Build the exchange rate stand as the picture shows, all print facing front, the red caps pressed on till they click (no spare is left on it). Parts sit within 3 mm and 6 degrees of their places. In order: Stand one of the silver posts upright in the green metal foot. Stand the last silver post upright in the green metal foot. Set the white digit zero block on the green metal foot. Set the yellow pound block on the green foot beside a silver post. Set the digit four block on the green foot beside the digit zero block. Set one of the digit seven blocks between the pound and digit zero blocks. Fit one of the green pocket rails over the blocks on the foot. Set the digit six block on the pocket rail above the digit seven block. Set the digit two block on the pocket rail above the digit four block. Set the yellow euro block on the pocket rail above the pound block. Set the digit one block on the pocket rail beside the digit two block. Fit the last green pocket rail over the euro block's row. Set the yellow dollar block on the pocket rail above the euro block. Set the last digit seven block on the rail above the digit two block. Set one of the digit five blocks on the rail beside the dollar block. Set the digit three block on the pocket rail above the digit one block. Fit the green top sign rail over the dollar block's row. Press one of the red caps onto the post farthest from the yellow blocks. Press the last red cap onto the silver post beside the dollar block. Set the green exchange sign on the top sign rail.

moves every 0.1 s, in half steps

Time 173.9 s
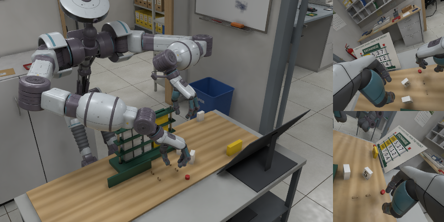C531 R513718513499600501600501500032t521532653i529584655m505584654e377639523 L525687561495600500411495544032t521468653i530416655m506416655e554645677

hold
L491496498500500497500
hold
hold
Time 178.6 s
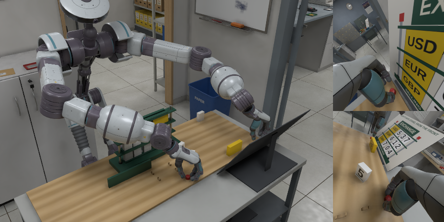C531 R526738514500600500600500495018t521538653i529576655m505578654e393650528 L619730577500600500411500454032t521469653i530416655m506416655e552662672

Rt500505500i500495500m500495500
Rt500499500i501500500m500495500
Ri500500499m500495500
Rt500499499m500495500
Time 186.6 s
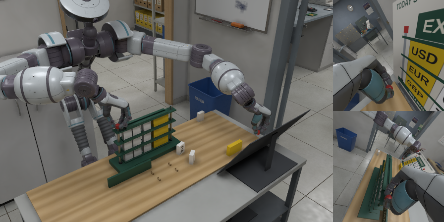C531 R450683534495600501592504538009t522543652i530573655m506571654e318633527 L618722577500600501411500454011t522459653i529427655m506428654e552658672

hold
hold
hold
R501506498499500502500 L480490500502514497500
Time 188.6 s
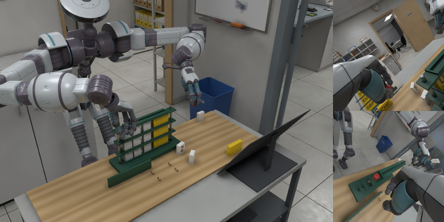C531 R461683517512598481550511586018t522538654i530577654m505577655e337637522 L535683583515592463472539587010t521459653i531429654m505428655e553646737

R509590464494428488500e546550492 L393454510484570501500
R507598470499430492500e553554492 L402460507485564504500
R506596475502430494500e558550496 L412466504486558505500e495486514
R502596484504430498500e567548497 L440490503489542504500
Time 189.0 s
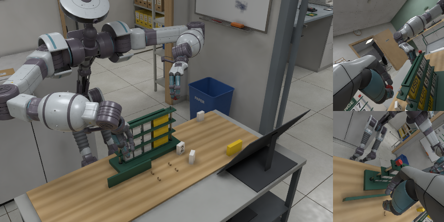C531 R462704511528596492496509600018t522538654i529577654m505577655e347647521 L512674584495587451515549586010t521459653i531429654m505428655e551645743

R500590490506428499500e572542501 L469514502494524505500
R498578506506428505500e580534503 L489528502
R500558517507432510500e584522505 L497516500t502486496i499506498m501505498
R499544522506448512500e568514506 L500506500t502489497i499505499m501504498
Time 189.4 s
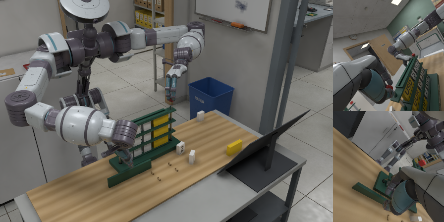C531 R462718513524596512450502587018t522538654i529577654m505577655e361654521 L509678585490586451519550584010t521459653i530429654m506428655e551645743

R498538519502466511500
R497524510500484507500
R498514506
hold
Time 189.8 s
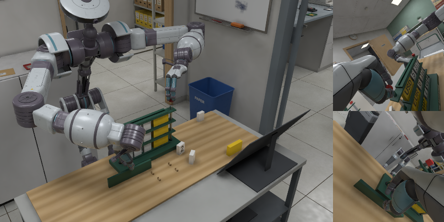C531 R461722515519597515441500581018t522538654i529577654m505577655e368657522 L509678585490586451519550584010t521459653i530428655m506428654e551645743

R500502500
hold
hold
hold
R499520502 L501510496502500494500
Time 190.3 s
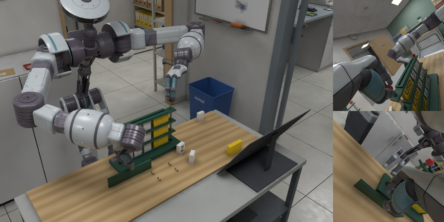C531 R461723515519597514441500581018t522538654i529577654m505577655e368657522 L509678585489586451519551584010t521459653i530428655m506428654e551645743

R499540502 L500522493503500492500
R497550500 L500522493505500494500
R498542499t500502500i500499500m500498500e502514501 L499512494
R500526500t500506500i500495500m500494500 L498504496
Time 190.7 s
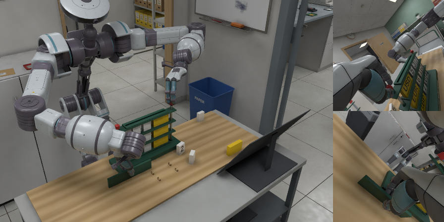C531 R461732515519597515441499581016t522539654i529576654m505576655e368661522 L509681583493588453521548585010t521459653i530428655m506428654e551646741

R499514502 L496502495
Rt499506500i500495500m500494500 L498500493
Rt500503500i500495500m500497500 L498502489503500500500
R500502500t500500499i500495500m500499499 L498502486521498496500
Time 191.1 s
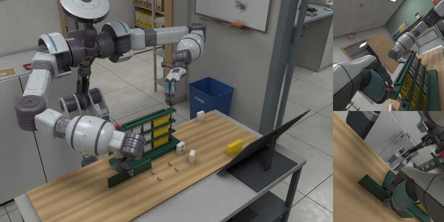C531 R461732516519597514441500581007t521543654i529571655m505571655e368661522 L509682582493589454521546586011t521459653i530428655m506428654e552646739

Rt501508497i500496498m501496498 L498500483542498491500e519462424
Rt502522492i500489495m501492496 L496496482551500488500t502488496e520450403
R500500497t503534487i500482492m501489495 L495500484551500488500t502486496i499508497e515446394
R500486500t504535485i499479491m501488495 L494504488548498489500t502484495i499509497m500505498e511458398
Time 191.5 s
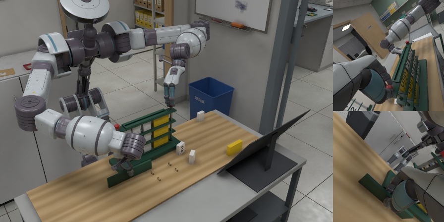C531 R461733515519597514441500581004t522545653i530570654m506570654e368661522 L508682580499598481523518596010t522459653i530428654m506428654e556638722

R500464500 L494504491543498490500e507460410
R502442501m500487494 L496506495528500493500
R500432500i501478490 L497504498
R500434500e497468498 L499504502t502487496i500508497
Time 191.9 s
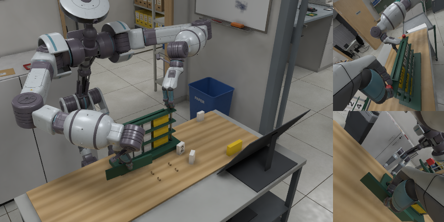C531 R461721515520597514441500581003t522546653i529570654m505569655e367657522 L508683579504600501523498597010t522458653i530428654m505428654e556632710

R502450501 Lt502485496i500509497
R502472501 Lt502484495
Lt502486496i499507497
Lt502485495i499508497
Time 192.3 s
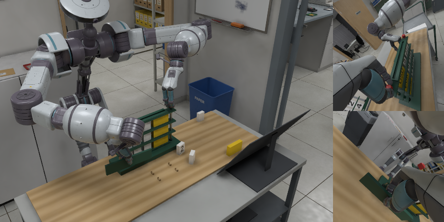C531 R461716516519597514441500581003t522546653i530570654m505569655e367654522 L508683580504600501523498597010t522458653i530428654m505428654e556632710

Lt502484495i499509497
R500500500
L500508500t503476491i500515494m501508496
L500516500t504468487i500520491m501511495
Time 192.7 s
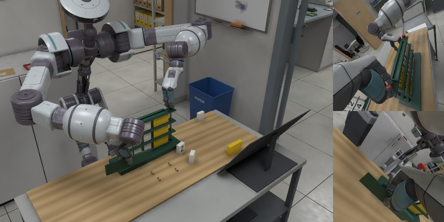C531 R461716516519597514441500581003t522546653i530570654m505569655e367654522 L508683580504600501523498597009t522458653i530428654m505428654e556632710

L500522500t504467486i499521491
L501524498m501511495
L503526500
L503530500
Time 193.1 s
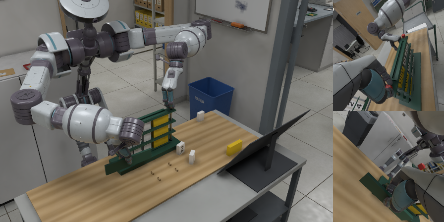C531 R461716516519597514441500581003t522546653i530570654m505569655e367654522 L507683580505600501523498597008t522457652i529429654m505429654e556633709

L503532500
hold
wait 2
L503518500
Rt502533485 L503508500
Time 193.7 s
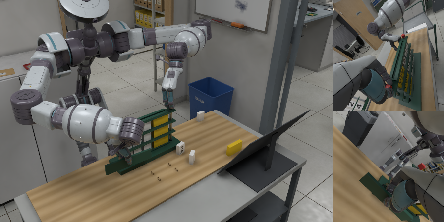C531 R461716516519597514441500581003t522546653i530570654m505569655e367654522 L507684580505600501523498597008t522457652i529429654m505428654e556633709

L504502498
L503496500
L500492500
L500488500
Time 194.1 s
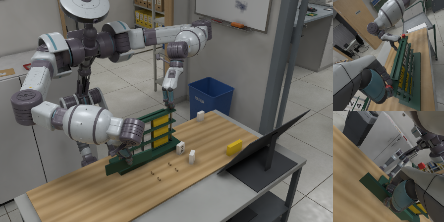C531 R461716515519597514441500581003t522546653i530570654m505569655e367654522 L508683580504600502523497597008t522457652i529429654m505428654e556633709

Lt503474490i500517493m501510495
Lt502478492i500515494m501509496
hold
hold
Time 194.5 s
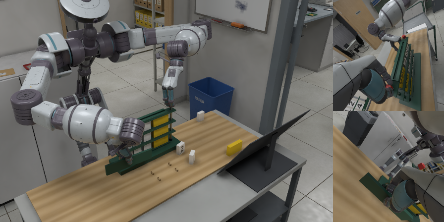C531 R461716515519597514441500581003t522546653i530570654m505569655e367654522 L508682580504600502523497597008t522457652i530429654m505428654e556632709

Rt502530487i499480491m501489494 L500506500t502480493i499513495
Rt501528489i499481492m501490495 L500512500t501486496i499509497m501506498
Rt501526489i498482492 Lt500495499i500503499m500502499
Rt501525490i498483493m501490495 Lt500500499i500499500m500500499
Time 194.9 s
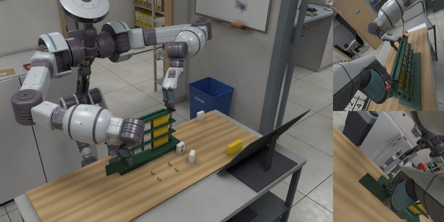C531 R461716515519597514441500581004t522546653i531570654m505570655e367654522 L508683580504600502523497597009t522458653i530429654m506428655e556633709

Ri499484493 Lt500500499m500499500
Rt501524491
Rm501491496 Lt501500500i500499500m500499500
Rt501523492i499485494 Lt500502500i500497499m500497499
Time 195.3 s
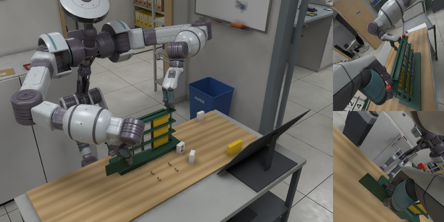C531 R461716515519597514441500581004t522546653i531570654m506570655e367654522 L508683580504600501523498597013t521459652i531427654m505426655e556633709

Lt500507501i500492500m500492499
Lt500512501i499488500m500488499
Lt500508501i499492501m500492500
Lt500503500
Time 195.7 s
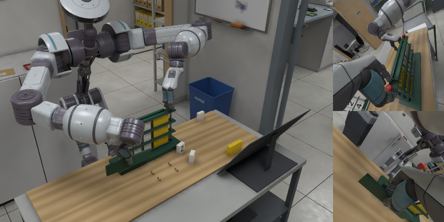C531 R461716515519597514441500581004t522545653i531570654m506570655e367654522 L508683580504600501523498597034t521469653i530416654m505415654e556633709

hold
R502496501 Lm501501500
R510480507
R520456513502500501500
R533428522503500502500e533468502
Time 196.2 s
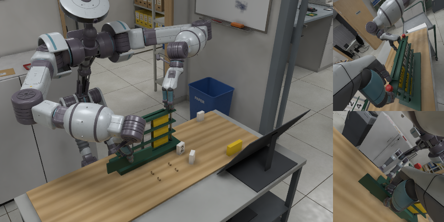C531 R463712517519597515441499581004t522546653i531570654m506570655e368652522 L508683580504600501523498597033t521469653i530415655m506415654e556633709

R542408531505500504500e541458506 L500498500
R547394540506500505500e546454509 L502478501500498500500
R545392546508500503500e546456509 L509456502499494502500
R540396557508500503500e543458510 L538448503496476502500
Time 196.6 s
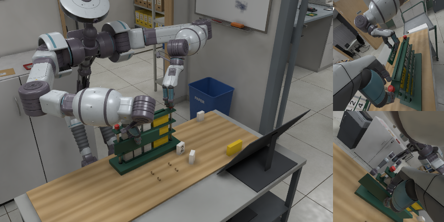C531 R472692524517597519441495581004t522546653i531570654m506570655e377644523 L508679580504600501521498598033t521469653i530415655m506415654e556631710

R535402566509500504500e537462510 L568456509493456502500
R529410582511498506500e533468510 L586478522493442502500
R523426592516498509500e533476510 L585506533496442502500e498504553
R519448594525498516500 L568524533499452502500e494506541
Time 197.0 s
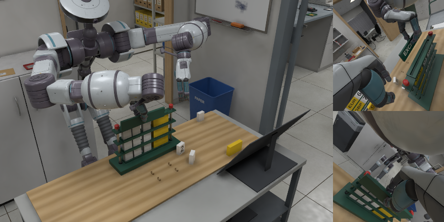C531 R478674540512596525441487580004t522546653i531570654m506570655e384637525 L523674583502600499487501599033t521469653i530415655m506415654e555631719

R518470583533498522500 L543524522500466503500
R511510553528498519500e536528509 L522524511502482501500
R507532520517500510500e522526504
R502532501
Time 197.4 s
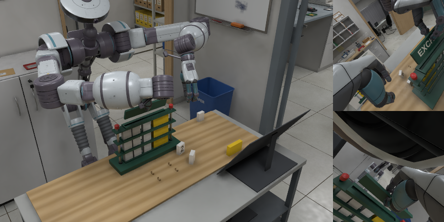C531 R480671553502592540443468576004t522546653i531570654m506570655e391640527 L529678586500600499471501596033t521469653i530415655m506415654e555632723

R498518499
R497504500
hold
hold
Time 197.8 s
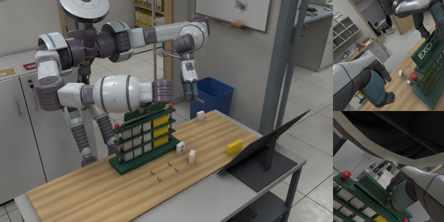C531 R480675553501591542444466575004t522545653i531570654m506570655e391641527 L529678586501600499471501596033t521469653i530415655m506415654e555632722

hold
hold
hold
hold
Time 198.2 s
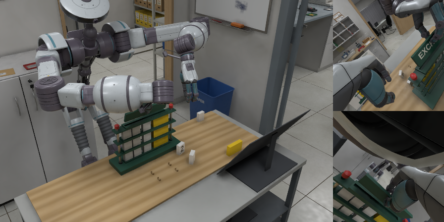C531 R480675553501591542444466575004t522545653i531570654m506570655e391641527 L529678586501600499471501596033t521469653i530415655m506415654e555632722

hold
R502514501504498498500
R500526500507498498500
R500528500
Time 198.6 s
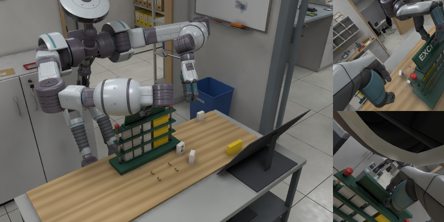C531 R480678553502589545443464574004t522545653i531570654m506570655e391644527 L529678586501600499471501596033t521469653i530415655m506415654e555632722

R501516498503500500500t502523491
R502506497
R504502495498500499500
R500498500490500493500e488484496
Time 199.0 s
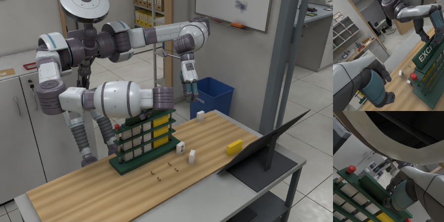C531 R481679552502590544442465574004t522546653i531570654m506570655e391645527 L529678586501600499471501596033t521469653i530415655m506415654e555632722

R494496508481500486500
R486496515471500478500
R481496518466500472500e439466485
R482496514471500476500e447468488
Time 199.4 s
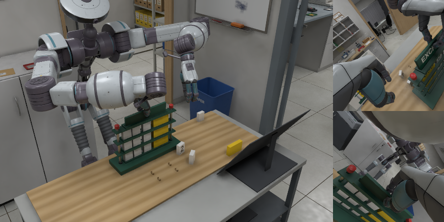C531 R479679555517595525439490578004t522546653i531570654m506570655e383640525 L529678586501600499471501596033t521469653i530415655m506415654e555632723

R486496509479500484500e459480492
R494506505489500494500e478494496
R500508500
R504506501499500502500
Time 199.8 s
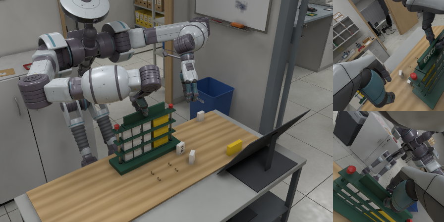C531 R478680555521596518438498579004t522546653i531570654m506570655e378637524 L529678586501600499471501596033t521469653i530415655m506415654e555632723

R505506504499498504500
hold
R502502501
R500502500
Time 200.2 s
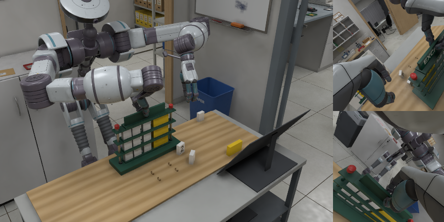C531 R478681556519597518438498578004t522546653i531570654m506570655e380637524 L529678586501600499471501596033t521469653i530415655m506415654e555632722

hold
R500502500 L500500500
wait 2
Rt501511497i499492498m500495498
R500500500t499500500i500499500m500499500
Rt500499500i500501500m500501500
hold
Rt500500499i500501499m500501499
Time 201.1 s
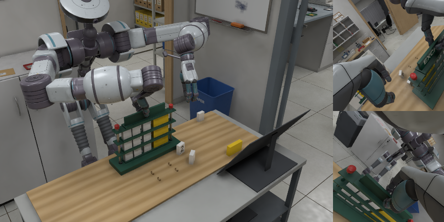C531 R478681556519596518438498578008t522543654i530572655m506571655e380637524 L529678586501600499471501596033t521469653i530415655m506415654e555632723

R500498500i500501500m500501500
R500478500t500496500i500505500m500506500
R500456500500504497500t500493500i500508500m500508500e494476501
R497444500498522496500i500506500e472470497
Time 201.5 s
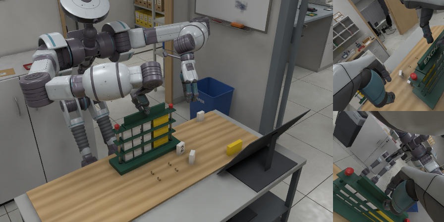C531 R478677556520596518438498579016t522540653i530576654m506577655e379636524 L529678586501600499471501596033t521469653i530415655m506415654e555632723

R491448498499542494500t500497500i500502500m500502500e442474491
R484458495499558494500e421480489
R480466493498566496500e410478490
R476472492496570499500i499500500e405476494
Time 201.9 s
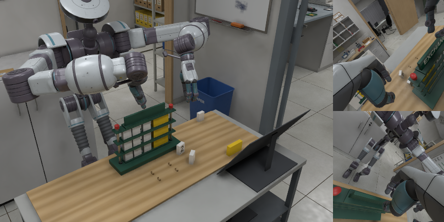C531 R476667554527596505476502597021t522537653i530578654m506579655e366630522 L529678586501600499471501596033t521469653i530415655m506415654e555632723

R472474491497570500500e407476498
R466476492499568504500e404478501
R463480492502568507500e409474505
R458482493504568508500e410472510
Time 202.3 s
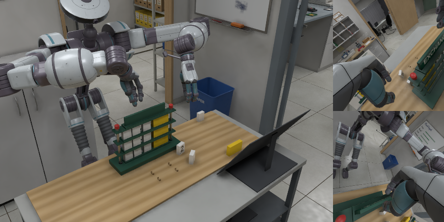C531 R469663552522597491524503597021t522537653i529579654m506579655e348625523 L529678586501600499471501596033t521469653i530415655m506415654e555632723

R452480494506568509500e409468515
R445484497507568510500
R440484497510568510500
R434488501513566510500e402484524
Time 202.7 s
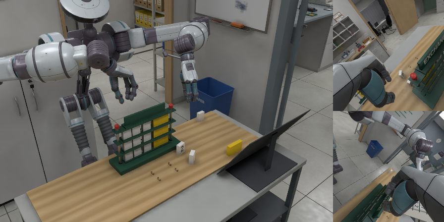C531 R457660551509599489566502575021t522537653i529579654m506579655e330619526 L529678586501600499471501596033t521469653i530415655m506415654e555632723

R430490503514566508500e398486529
R426488505515564506500e400492533
R425490507516560505500e402504534
R438494506515548504500e420508530
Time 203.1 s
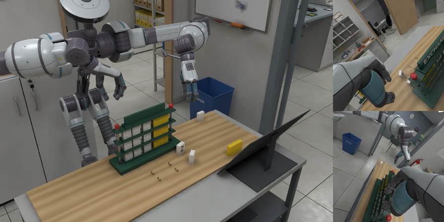C531 R442658553502600498592499540021t522537653i529579654m506579655e310618532 L529678586501600499471501596033t521469653i530415655m506415654e555632723

R456496505510534503500e443506523
R480498503506518502500
hold
R501502498
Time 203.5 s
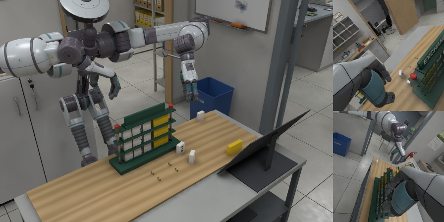C531 R438657553501600501596499529021t522537653i529579654m506579655e302619535 L529678586501600499471501596033t521469653i530415655m506415654e555632723

hold
hold
hold
hold
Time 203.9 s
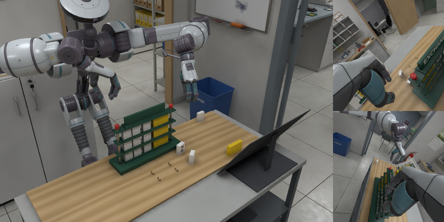C531 R438657553501600501596499529021t522537653i529579654m506579655e302619535 L529678586501600499471501596033t521469653i530415655m506415654e555632723

hold
hold
hold
hold
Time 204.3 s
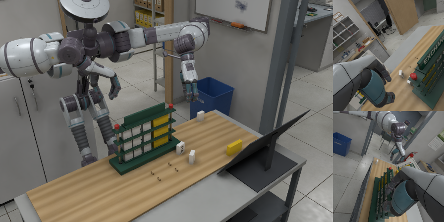C531 R438657553501600501596499530021t522537653i529579654m506579655e302619535 L529678586501600499471501596033t521469653i530415655m506415654e555632723

hold
hold
hold
hold
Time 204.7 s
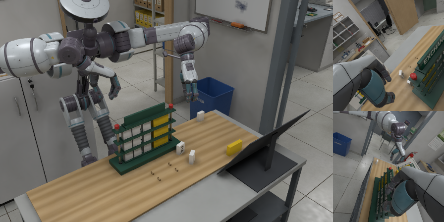C531 R438657553501600501596499530021t522537653i529579654m506579655e302619535 L529678586501600499471501596033t521469653i530415655m506415654e555632723

done
